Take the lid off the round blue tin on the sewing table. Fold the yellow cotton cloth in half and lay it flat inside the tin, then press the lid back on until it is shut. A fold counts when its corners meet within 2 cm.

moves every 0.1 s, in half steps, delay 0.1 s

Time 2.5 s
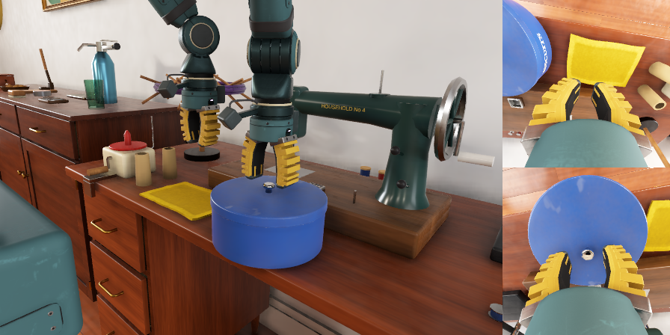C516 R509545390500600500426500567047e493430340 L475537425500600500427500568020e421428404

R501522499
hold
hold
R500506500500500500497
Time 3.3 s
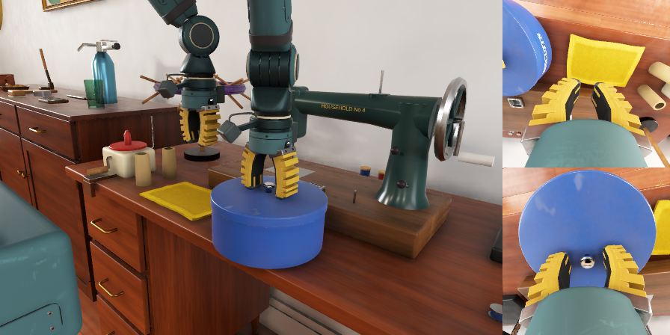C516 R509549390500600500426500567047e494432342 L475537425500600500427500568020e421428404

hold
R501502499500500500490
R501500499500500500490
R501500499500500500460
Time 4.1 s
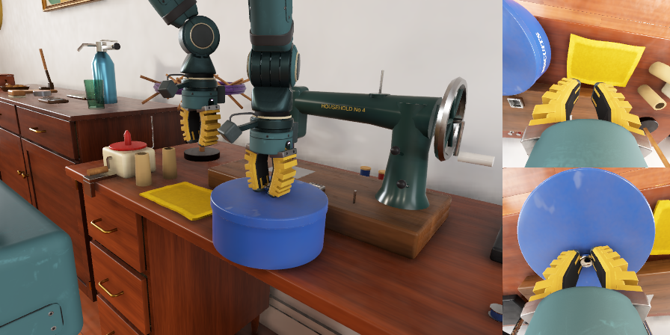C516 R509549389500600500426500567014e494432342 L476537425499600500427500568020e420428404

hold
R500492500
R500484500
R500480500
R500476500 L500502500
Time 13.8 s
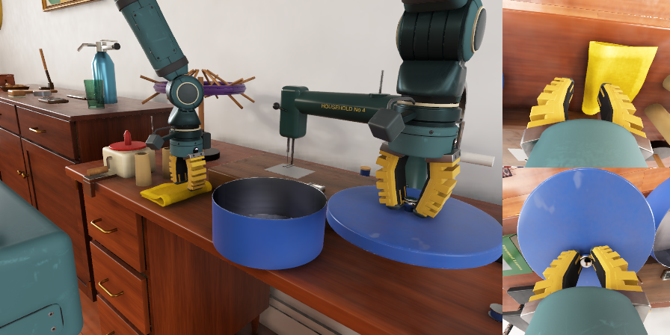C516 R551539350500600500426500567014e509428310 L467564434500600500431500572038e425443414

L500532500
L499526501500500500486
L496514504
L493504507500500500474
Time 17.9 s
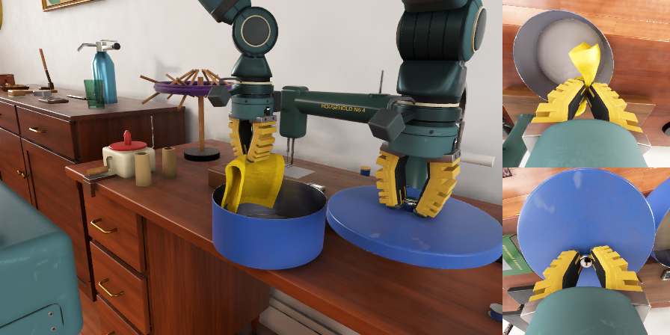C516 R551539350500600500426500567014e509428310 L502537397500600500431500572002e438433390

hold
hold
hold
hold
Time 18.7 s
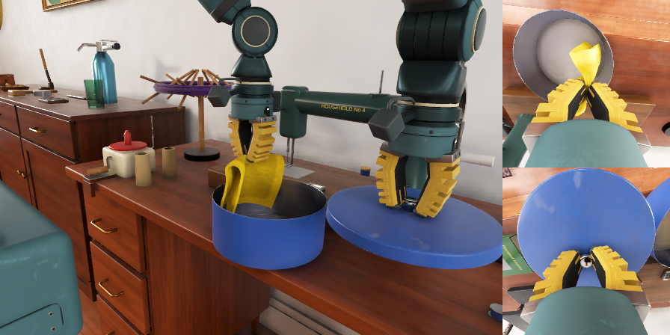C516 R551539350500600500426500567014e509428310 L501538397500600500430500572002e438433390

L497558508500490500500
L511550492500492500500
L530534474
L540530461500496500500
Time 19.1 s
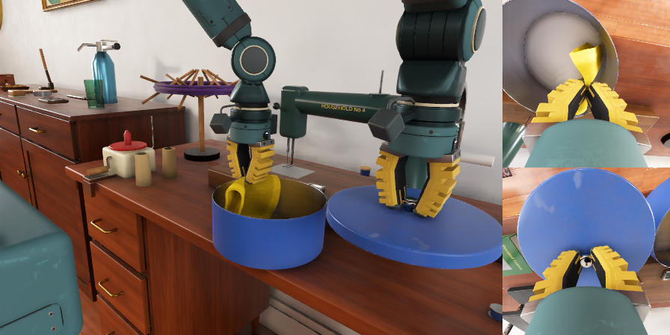C516 R551539350500600500426500567014e509428310 L502548397500600500426500567002e443439390

L540534461500494500500
L536542465500492500500
L530546471501490499500
L523548475500488497500
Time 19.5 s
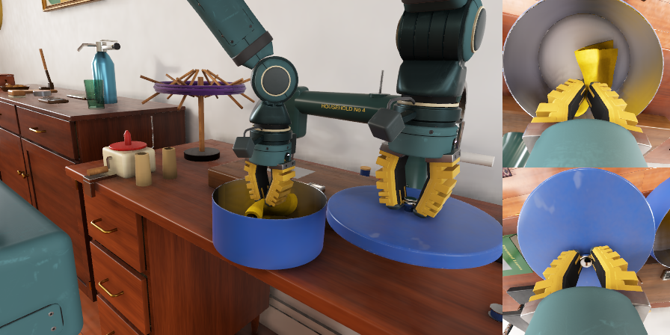C516 R551539350500600500426500567014e509428310 L510556390499600500423499564002e451447385

L520546481499490499530
L514536486500492500500
L510528490
L506514494500498500500
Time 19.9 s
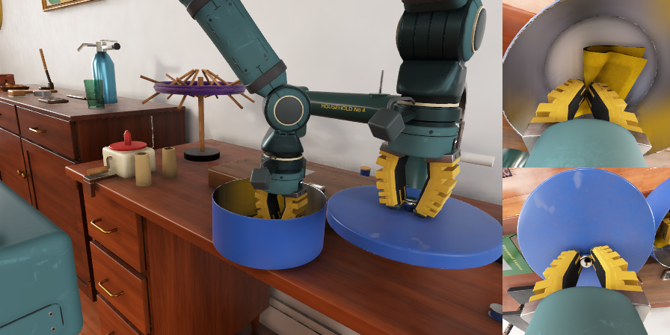C516 R551539350500600500426500567014e509428310 L514565385500600500419500558002e457455381

L501504499
hold
hold
hold
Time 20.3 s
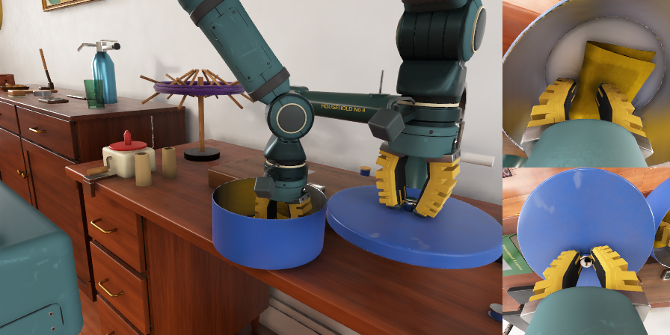C516 R551539350500600500426500567014e509428310 L515567385500600500418500558032e458457381

hold
L500488500
L500474500
L496456501
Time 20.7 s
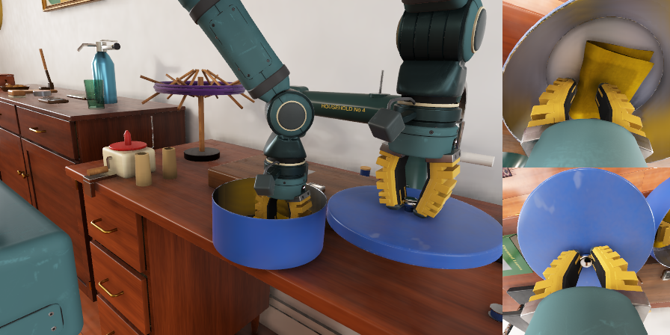C516 R551539350500600500426500567014e509428310 L515565385500600500418500558032e458456381

L493442504500500500511
L486434508
L479428512500500500528
L471434517
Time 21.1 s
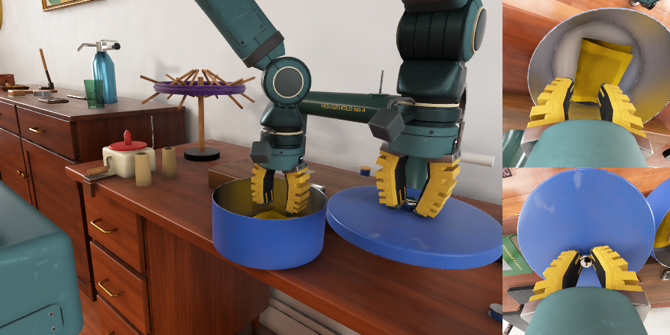C516 R551539350500600500426500567014e509428310 L513553386500600500418500558047e453447381

L470440521500500500507
L474458517
L483472511
L493488504
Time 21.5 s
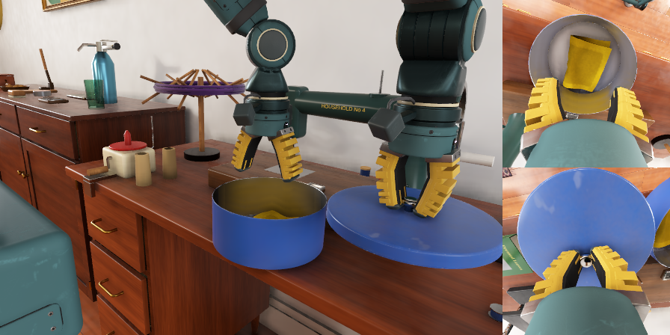C516 R551539350500600500426500567014e509428310 L507541389500600500418500558067e445437383

L499496501
hold
hold
L507508496500504500493
L514520492500510500480
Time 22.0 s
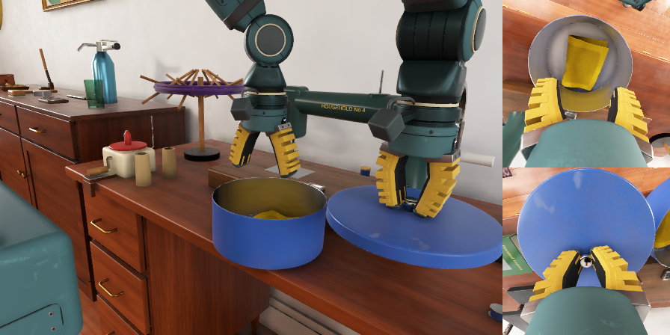C516 R551539350500600500426500567014e509428310 L507540390500600500418500558067e444435383

L524536485500516500500
L533546479500522500470
L539552477500524500500
L537550478500524500493
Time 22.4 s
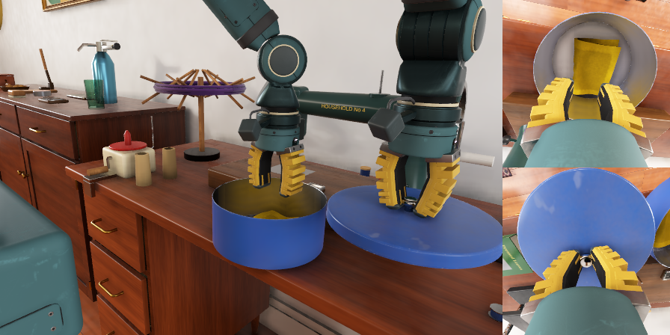C516 R551539350500600500426500567014e509428310 L513549386500600500427500568037e449442383

L527546482500518500500
L516542490501512499500e518538505
L507540496e514532506
L504538499e511526503
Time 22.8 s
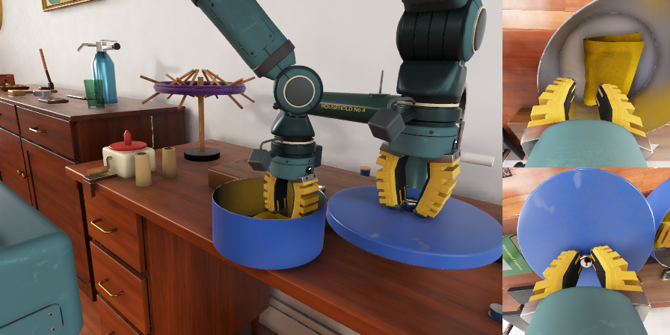C516 R551539350500600500426500567014e509428310 L518559383500600501436499577032e455452382

L500538500e511524500
L500540500e511526500
L499534501e508522500
L499526501500500500488e506518500
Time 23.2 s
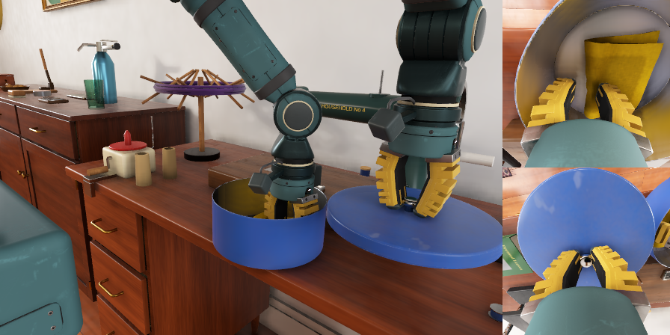C516 R551539350500600500426500567014e509428311 L518567383500600500436500576032e458458382

L497514503e503510503
L493506504499500499478e499500504
L491504506
L491504506499500501493
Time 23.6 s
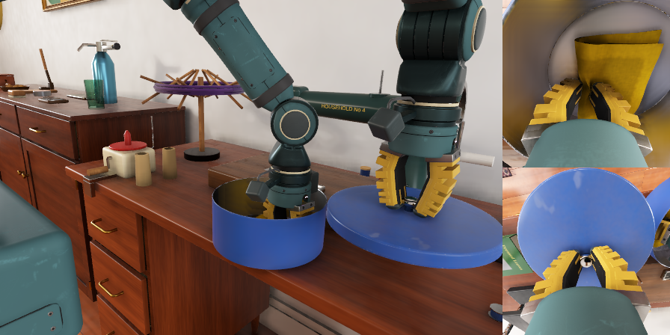C516 R551539350500600500426500567014e509428310 L517569384501600500436500576013e458460383

L491504506499500501494
L493504504500500500500
L494504506
L497504503
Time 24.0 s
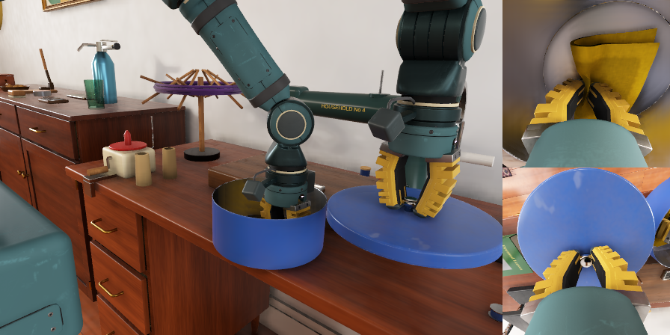C516 R551539350500600500426500567014e509428310 L516569385500600500436500577007e458459384

hold
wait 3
L499494501
L499484501
L497470500
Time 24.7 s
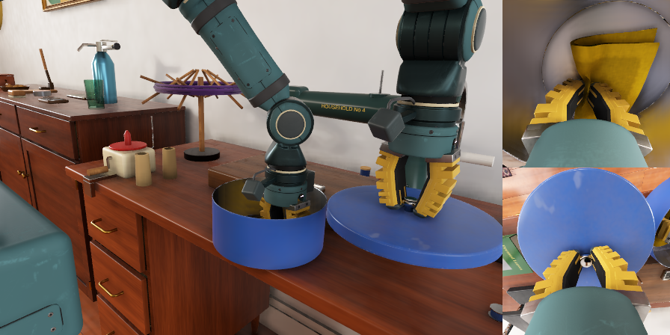C516 R551539350500600500426500567014e509428310 L516569385500600500436500577007e458459384

L496456501
L496440504
L494426506
L489424508
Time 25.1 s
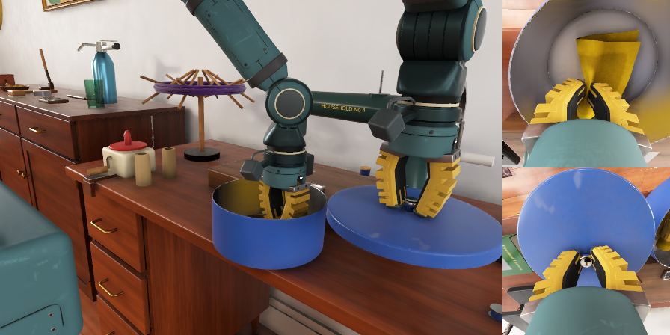C516 R551539350500600500426500567014e509428310 L515560386500600500436500576007e454452384

L483432514
L473442524
L464456529
L456470535
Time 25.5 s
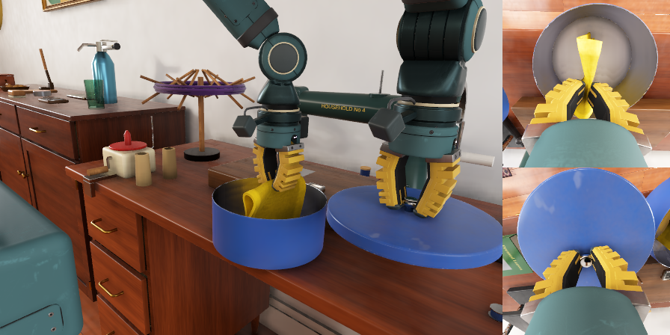C516 R551539350500600500426500567014e509428310 L511545389500600500436500577007e447441386

L456476537
L464484529
L477490519
L489496508
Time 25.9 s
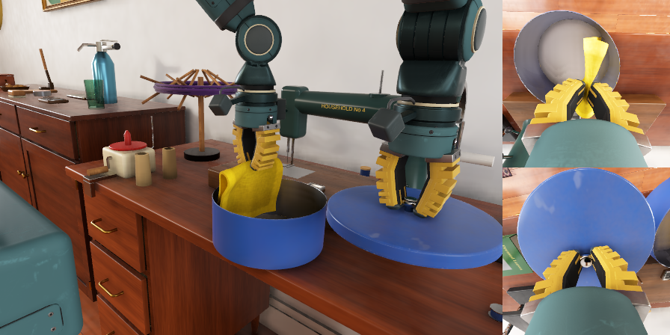C516 R551539350500600500426500567014e509428310 L502540396500600500436500577007e440435390

hold
hold
hold
hold
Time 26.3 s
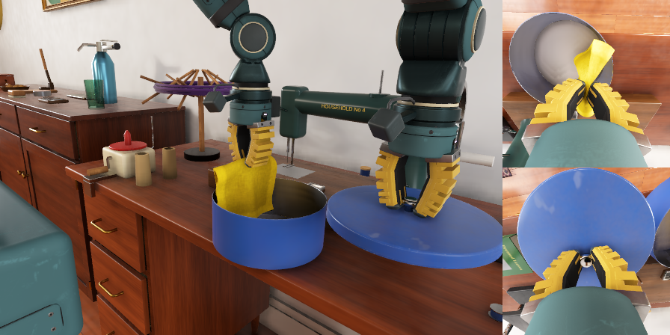C516 R551539350500600500426500567014e509428310 L501539397500600500436500577007e438434390

hold
hold
hold
hold
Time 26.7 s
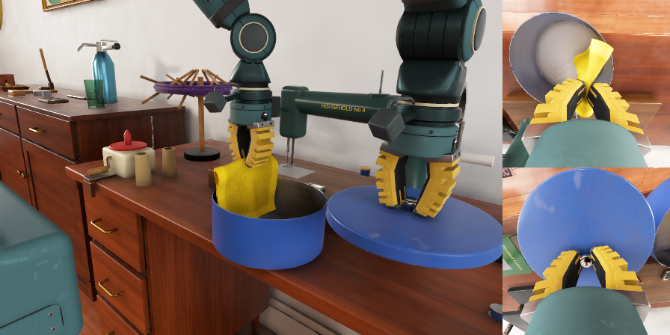C516 R551539350500600500426500567014e509428310 L501539397500600500436500577007e439434390

hold
hold
hold
hold
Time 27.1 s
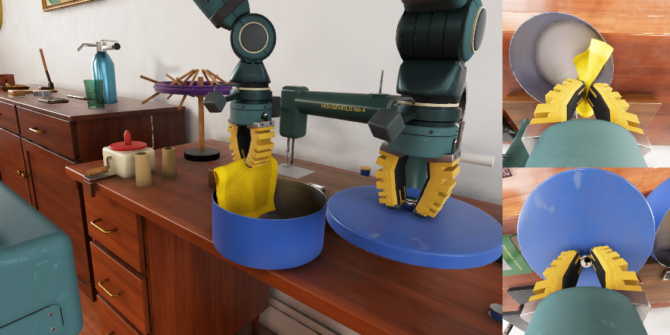C516 R551539350500600500426500567014e509428310 L501539397500600500436500577007e439434390

hold
hold
L509500494500498500500
L519500485500494500500
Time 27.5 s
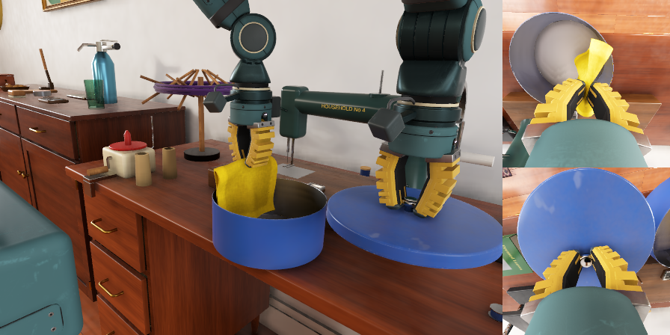C516 R551539350500600500426500567014e509428310 L501539397500600500436500577007e439434390

L532500472500490500500
L543500464500486500500
L546502458500484500500
L547504457500484500500
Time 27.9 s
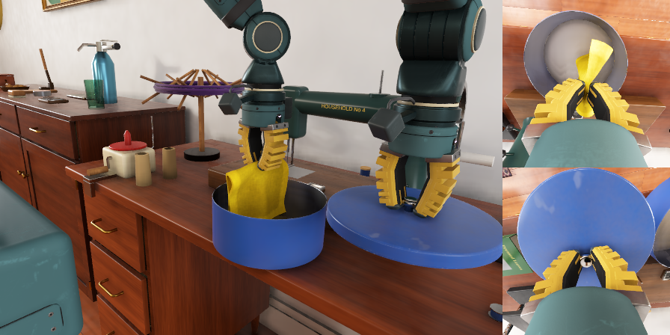C516 R551539350500600500426500567014e509428310 L507539392500600500430500572007e443436386

L543508461500488500500
L540510467500490500500
L533510474
L523506481500496500500
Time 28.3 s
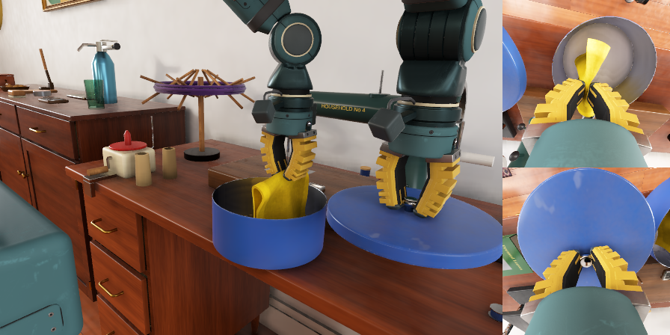C516 R551539350500600500426500567014e509428310 L517541383500600500424500565007e450441380

L510504490
hold
L500500500
hold
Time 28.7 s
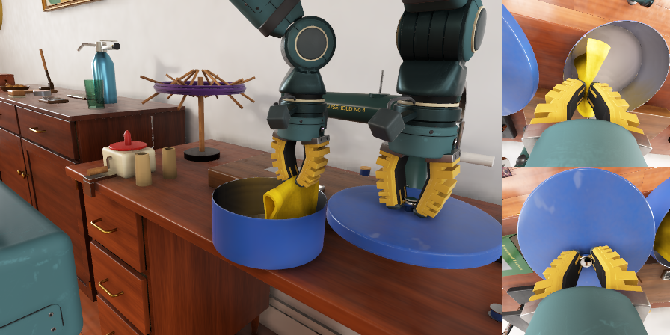C516 R551539350500600500426500567014e509428310 L520542381499600500422500563006e452443378

hold
hold
hold
hold
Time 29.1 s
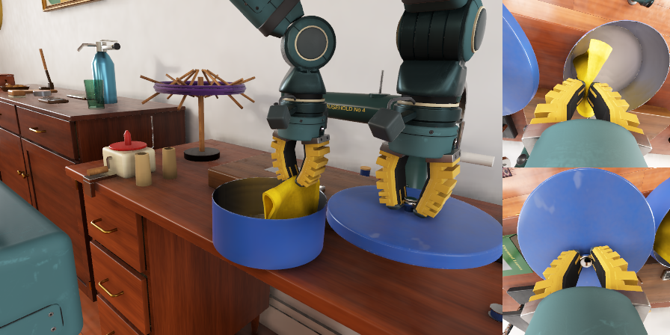C516 R551539350500600500426500567014e509428310 L520542381500600500422500563007e452443378

hold
hold
hold
hold
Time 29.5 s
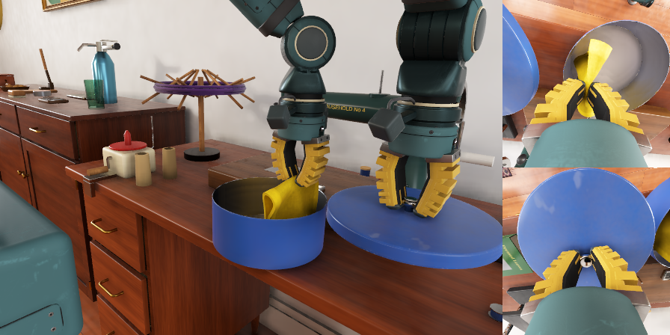C516 R551539350500600500426500567014e509428310 L520542381500600500423500563007e452443378

hold
hold
hold
hold
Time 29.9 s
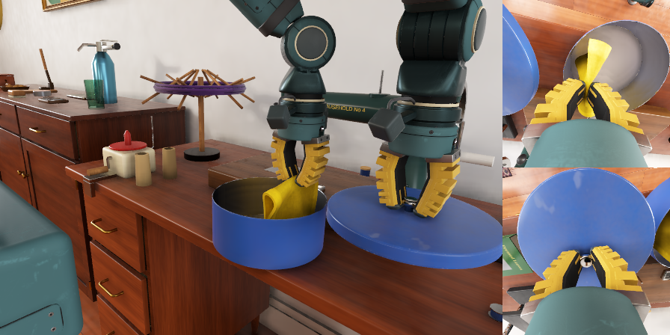C516 R551539350500600500426500567014e509428310 L520542381500600500423500563006e452443378

hold
hold
hold
hold
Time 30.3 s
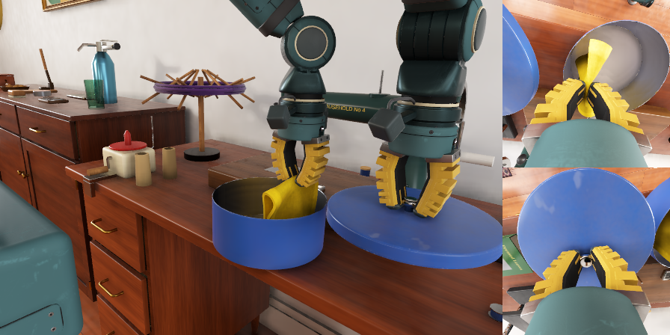C516 R551539350500600500426500567014e509428310 L520542381500600500423500563006e452443378

hold
L503510497500504500500
L506522494500510500500
L504532493500516500500
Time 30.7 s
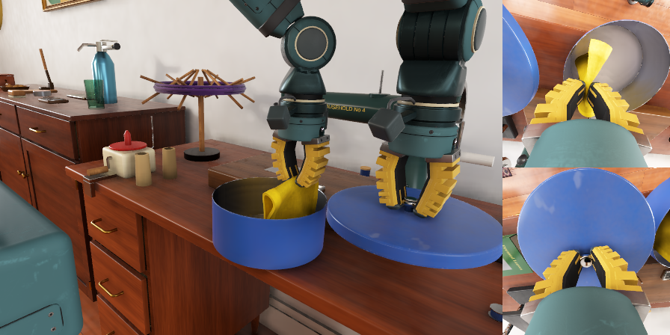C516 R551539350500600500426500567014e509428310 L520542380500600500423500564006e452444378

L503532497499518499500
L484524512
L466512531
L455506540501498499500
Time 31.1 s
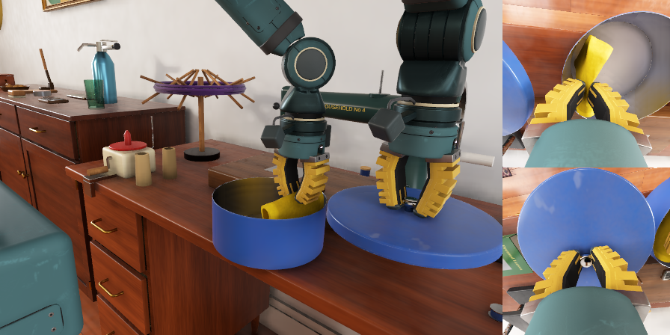C516 R551539350500600500426500567014e509428310 L520549381500600500430500572006e454447380

L453506543500496500500
L453510543500494500500
L456514537500490500500
L460520533500490500500e485496525
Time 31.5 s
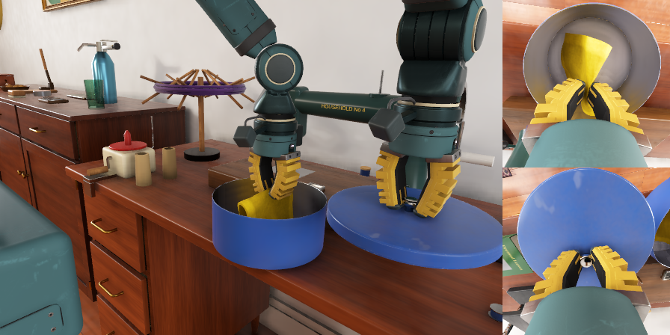C516 R551539350500600500426500567014e509428310 L510551389500600500428500570006e449443385

L466526531501490501500e491504525
L473534524501492501500e500512517
L483538517500492500500e507518510
L491544506
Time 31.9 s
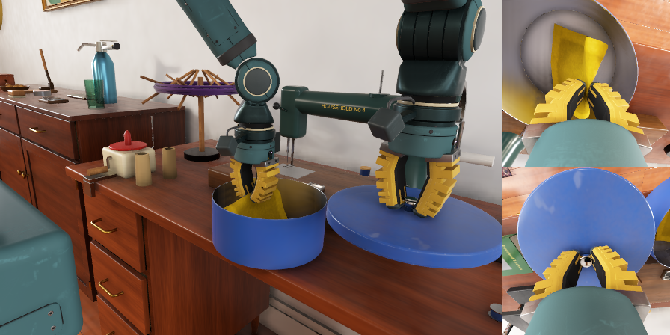C516 R551539350500600500426500567014e509428311 L502556396500600500424500565006e447444390

L501544499500498500522
L506540494
L504528496
L503514497
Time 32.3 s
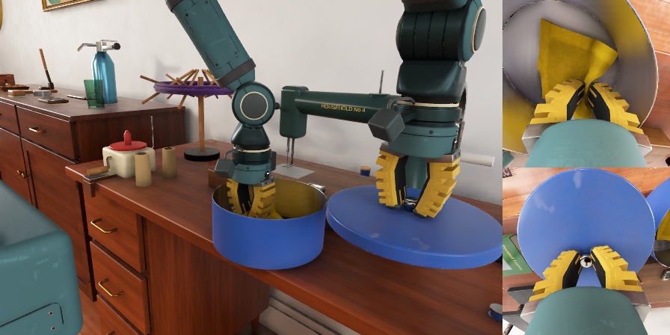C516 R551539350500600500426500567014e509428311 L502565396500600500422500563006e450449390

hold
L500500500
hold
L500500500500500500497
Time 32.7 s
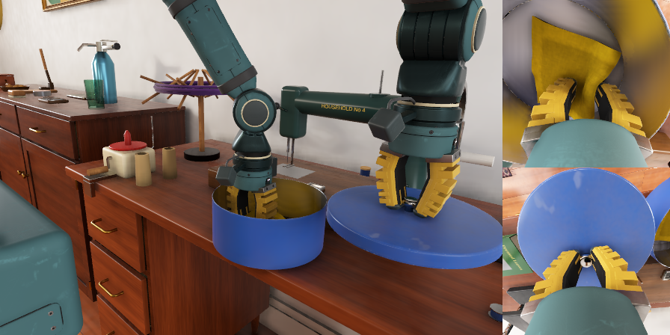C516 R551539350500600500426500567014e509428311 L502567396500600500422500563030e451451390

hold
hold
L500488500
L500472500
L504452496
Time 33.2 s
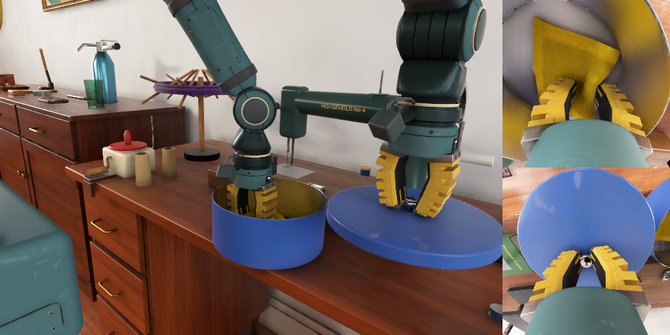C516 R551539350500600500426500567014e509428311 L502565396500600500422500563029e451450390

L507440490500500500514
L516432482
L523432472499500501531
L532434464
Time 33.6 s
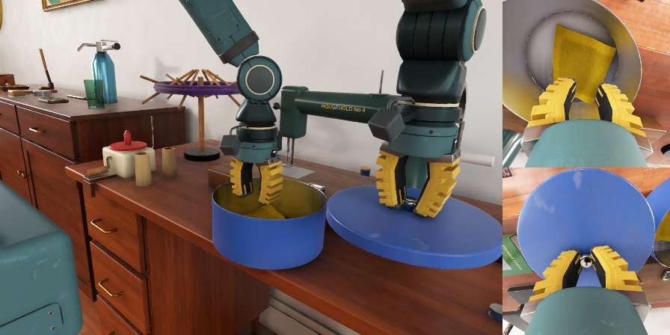C516 R551539350500600500426500567014e509428311 L505552393500600500422500563040e447443388

L535442464500500500514
L527458471
L517474480
L507488490
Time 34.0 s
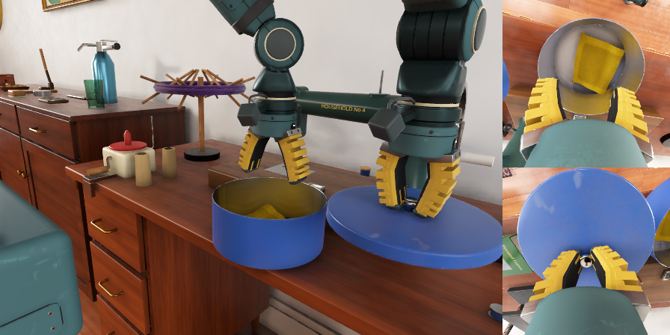C516 R551539350500600500426500567014e509428311 L511541386500600500422500563068e446438383

hold
hold
hold
L503512497500502500489
L504526493500504500466
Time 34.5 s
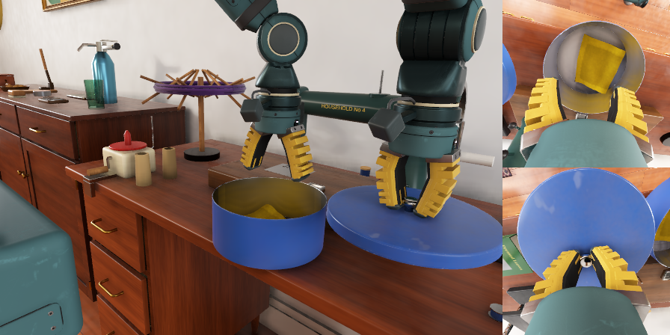C516 R551539350500600500426500567014e509428311 L511540385500600500422500563068e446438382

L509542486500508500500
L512556480500510500460
L510564479500508500470
L510566485500506500500
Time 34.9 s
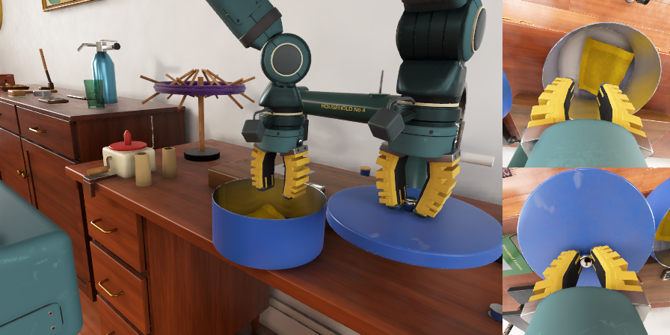C516 R551539350500600500426500567014e509428311 L513549383500600500425500567029e451443381

L507564490500504500500
L503562494
L501552499
L500542500
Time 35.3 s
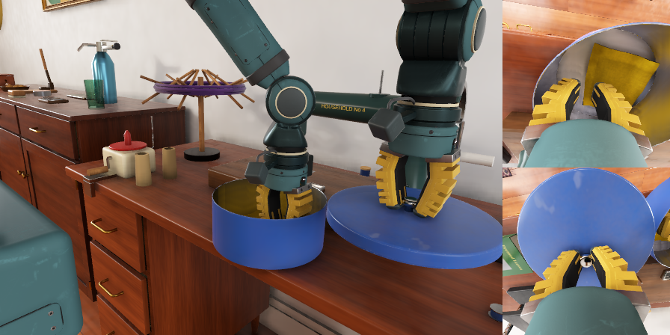C516 R551539350500600500426500567014e509428311 L515563380499600500428500569020e457453380

L500530500
L500520500501500499480
L499512501
L497508503
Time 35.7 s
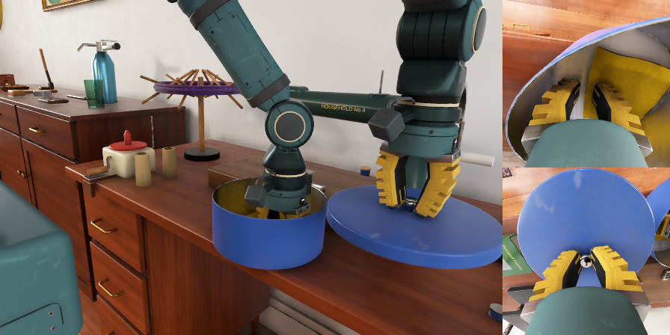C516 R551539350500600500426500567014e509428311 L515570380500600500427500569020e459458379

L496508504
L494508506
L494506503
L496506504
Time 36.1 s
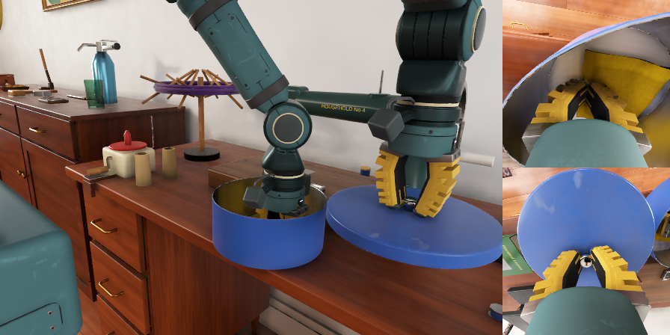C516 R551539350500600500426500567014e509428311 L514570381500600501428499569000e459458379

hold
hold
hold
L497498503
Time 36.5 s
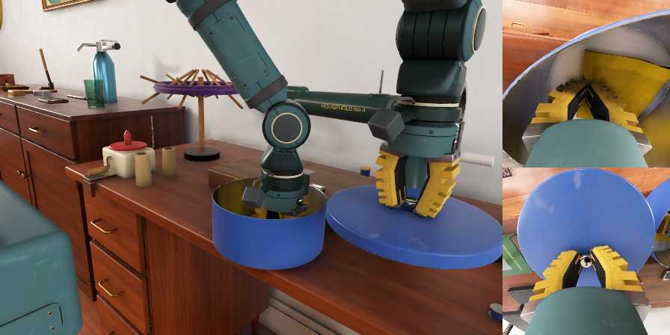C516 R551539350500600500426500567014e509428311 L514570381500600501428500569000e459457380

L497490503
L497480503
L496470504
L491456508
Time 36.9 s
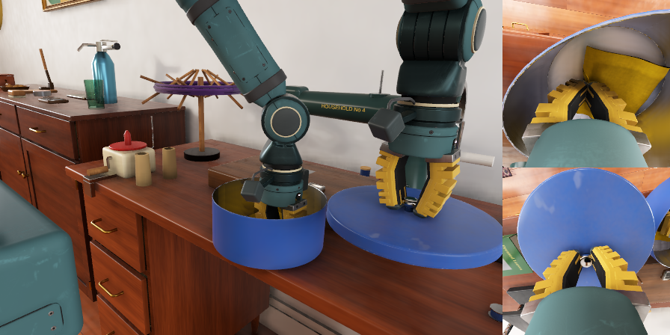C516 R551539350500600500426500567014e509428311 L514567382500600500428500569000e458456380

L488444514
L487436518
L484434518
L480428522
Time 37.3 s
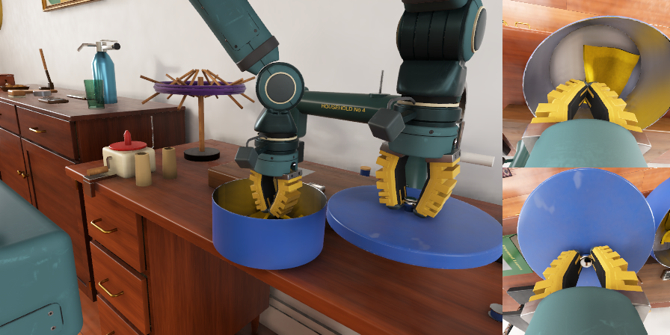C516 R551539350500600500426500567014e509428311 L511555385500600500428500569000e453447382

L478422527
L475418529499500501500e450450523
L475422529
L477424531
